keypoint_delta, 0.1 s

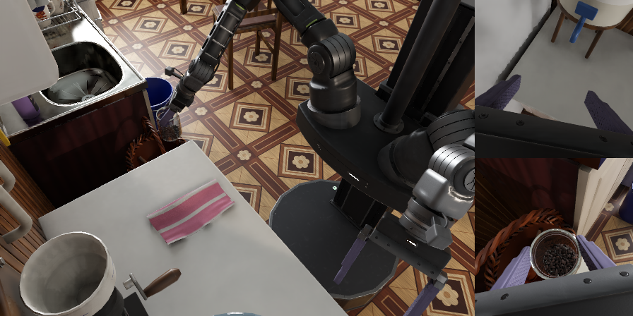R -264 889 942, -58 81 7, 12 0 99, 76. L 237 619 192, -40 78 -49, -77 0 63, 110. Camera 1659, 0 77 63, 100 0 0

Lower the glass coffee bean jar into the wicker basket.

R497511503499498510498499491 L500500500501500499501500499
